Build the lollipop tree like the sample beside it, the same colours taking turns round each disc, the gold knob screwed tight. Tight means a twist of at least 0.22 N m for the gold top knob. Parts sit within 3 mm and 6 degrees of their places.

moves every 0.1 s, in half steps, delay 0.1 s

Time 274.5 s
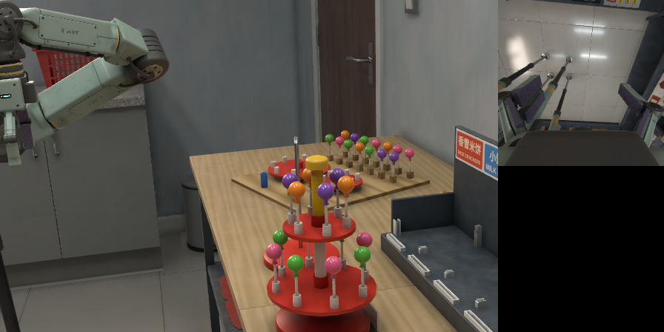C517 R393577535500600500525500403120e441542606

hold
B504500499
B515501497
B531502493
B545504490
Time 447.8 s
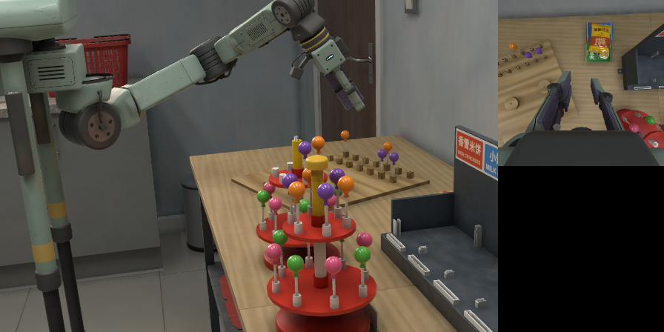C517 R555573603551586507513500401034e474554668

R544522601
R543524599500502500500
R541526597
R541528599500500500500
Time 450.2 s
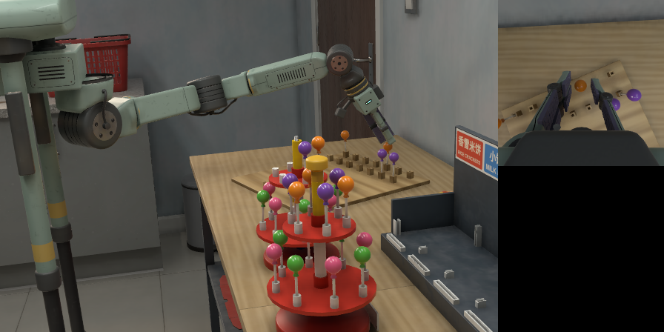C517 R587613676550587506512500401034e468578681

R500528500
R500516500
hold
hold
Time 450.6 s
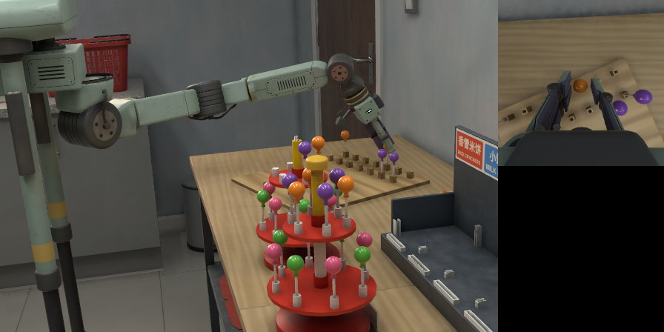C517 R587618676550586506512500401034e468581681

hold
R500500500500500500484
hold
hold
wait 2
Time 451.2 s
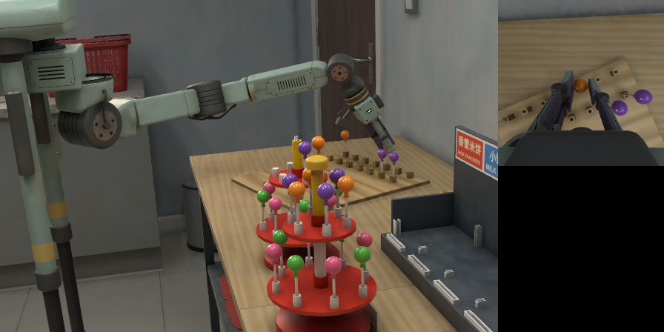C517 R587618676550586506512500401023e468581681

hold
R500488500500500500495
R500468500
R497444494500502500500
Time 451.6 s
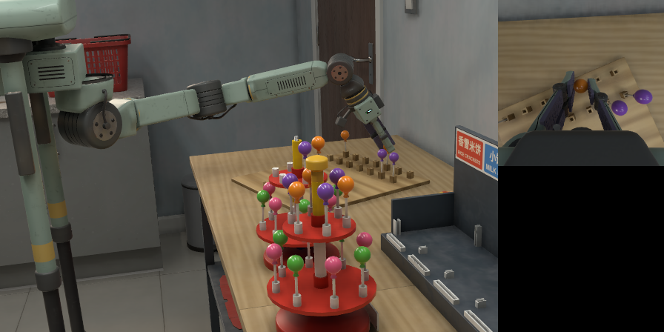C517 R587618676550586506512500401022e468581681

R489428483e504470497
R480422465500504502500
R469424442500508502500
R460426423500510500500
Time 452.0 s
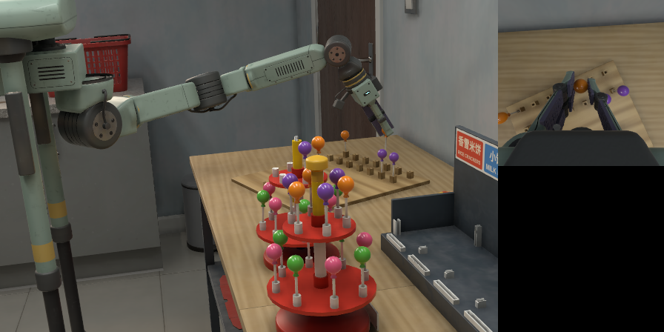C517 R585604672550587505510500401022e468575681

R453434416500510500500
R452440412500510500500
R452446412498510502500
R452450410498512502500
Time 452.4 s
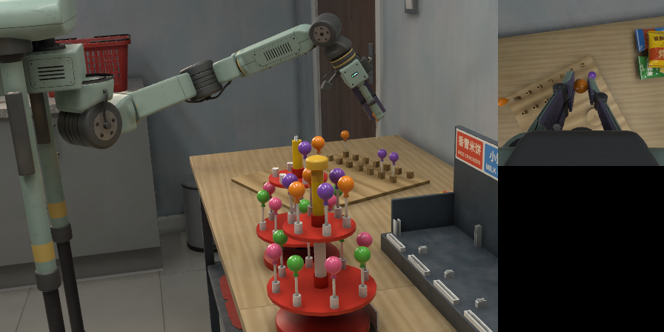C517 R576590655551586502503501400022e465568683

R451450406500512502500e503478493
R451452406500512500500
R451456406498512500500
R449458407498512502500
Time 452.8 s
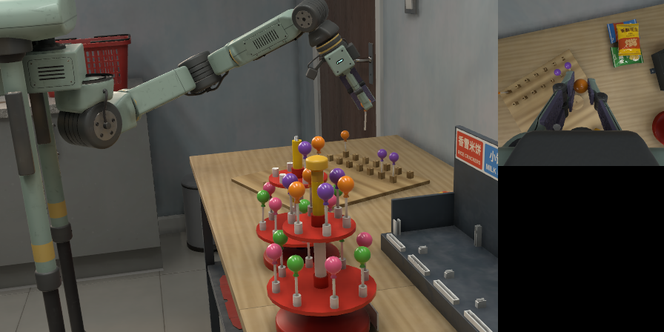C517 R565579636550586498495501400022e465563682

R447458403498512502500
R449460403500510502500
R449460403500512500500
R446462401500512500500e521474468
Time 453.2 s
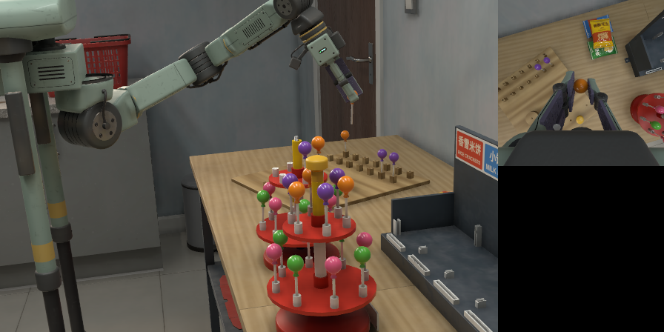C517 R554570617550587494487500401022e467556678

R447464403498512500500
R449468403498512502500
R449468403500512500500
R446470401500512500500
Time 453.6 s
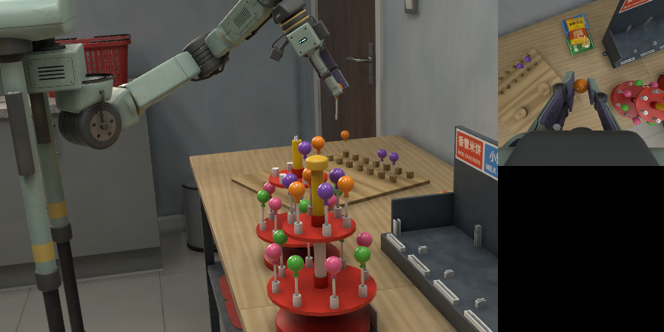C517 R545563599549587490480500402022e471550671

R447474403500512500500
R446478399500512500500
R446480399500512500500
R446484401498512500500e523480440
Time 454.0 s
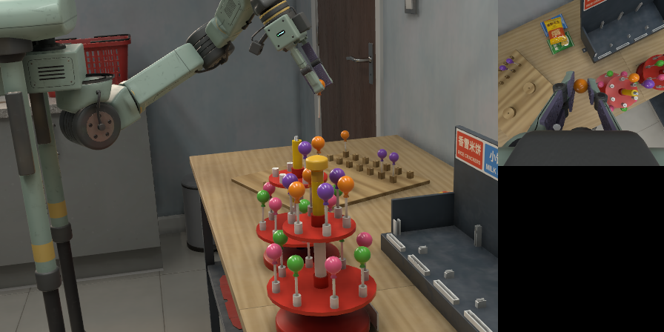C517 R533557578548587486472501404022e475543660

R446488399498514500500
R446498399500514500500
R444510399500512502500
R450530409498510500500
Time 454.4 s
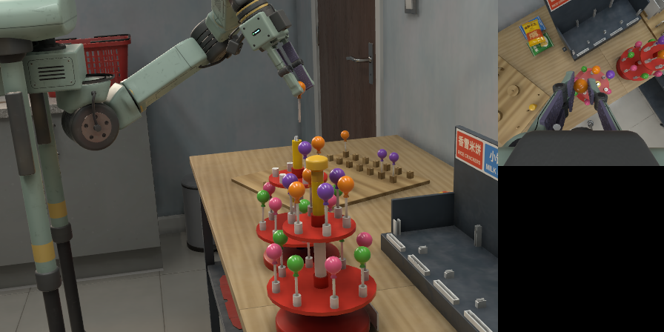C517 R521555554547587482462501408022e479538647

R463554429498508500500e524518458
R477564455498506500500e532546471
R489558479e530554485
R497538496500502500500
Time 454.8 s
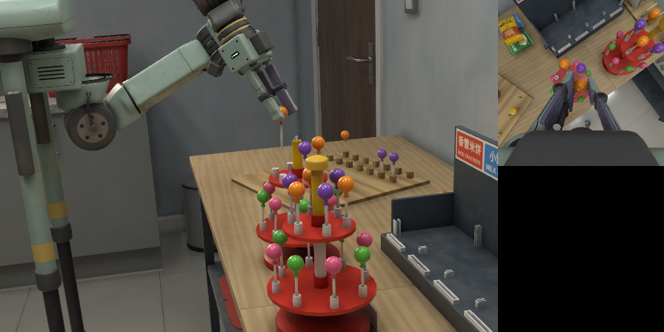C517 R512564538545587479457500410022e484541637

hold
hold
hold
R500510500496500501500
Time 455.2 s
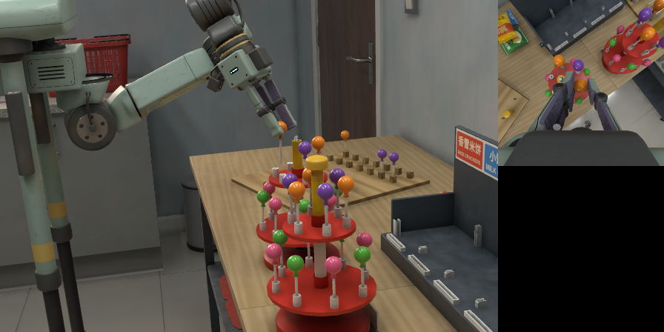C517 R512569538545587478456500410022e486546637

R500522500494500499500
R500530500494500499500
R500530500496498499500
R500530500
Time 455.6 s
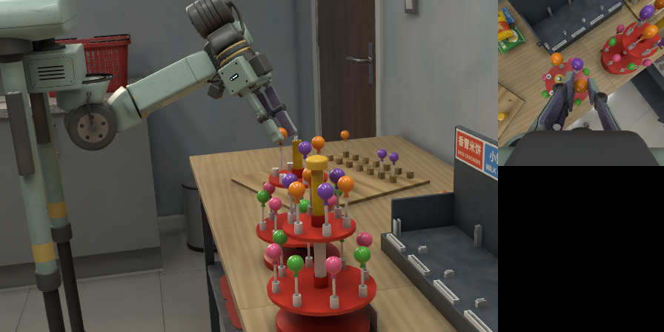C517 R512573538546586475456498410022e487548639

R500526500
R500516500
hold
hold
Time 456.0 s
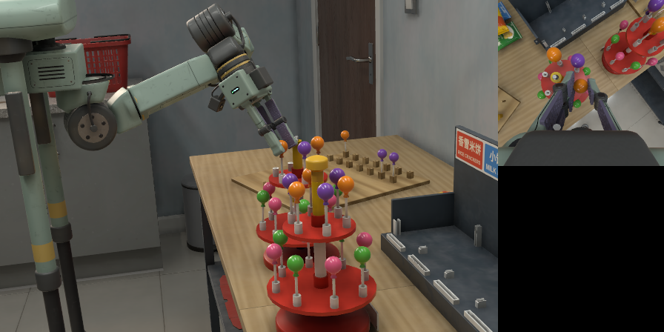C517 R512578538546585475457497410022e487551640

hold
R500500500500500500510
hold
hold
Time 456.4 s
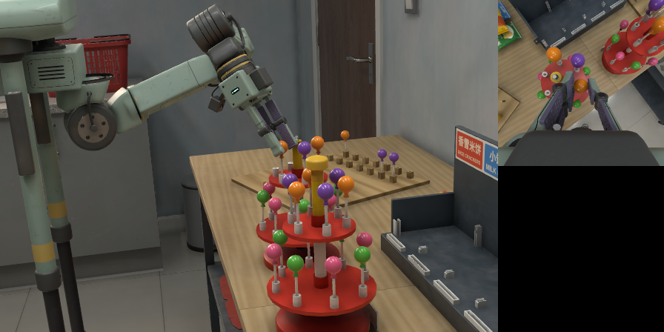C517 R512578538546585475457497410026e487551640

hold
R500488500
R500468500
R505454509
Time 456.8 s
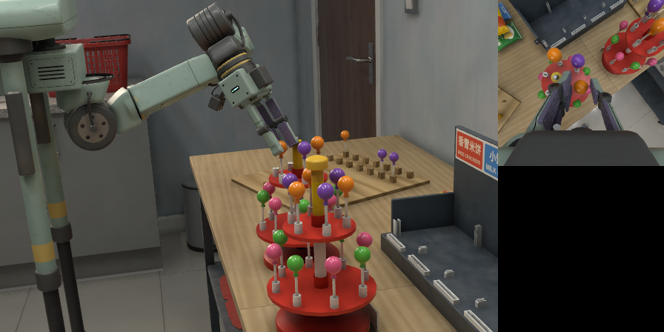C517 R512576538546585475457497410032e487550640

R514456524500498500500
R530468552500496500500
R544484578500494500500e486516557
R553494595500492500500e482526569
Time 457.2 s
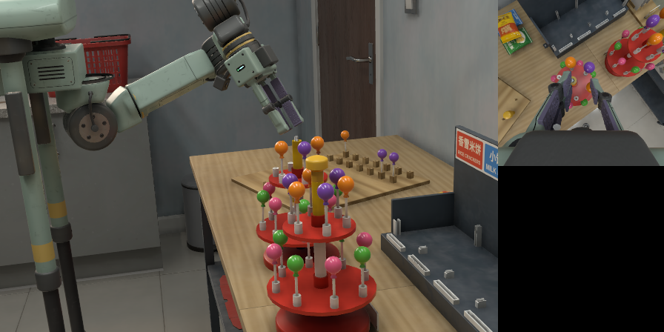C517 R516568545547585476458497409032e485547643

R556502599500490500500e478526570
R556506599502490500500e476524566
R556508599502490500500
R558512602502490500500
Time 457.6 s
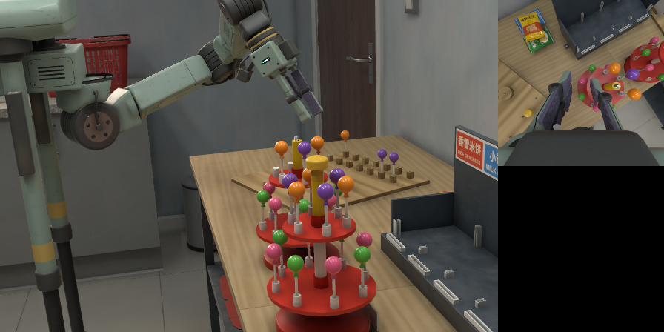C517 R527569566548585479464497407032e481553657

R556514599502490500500
R556516599502490500500
R556518599502490500500
R556518601500490500500e476530540
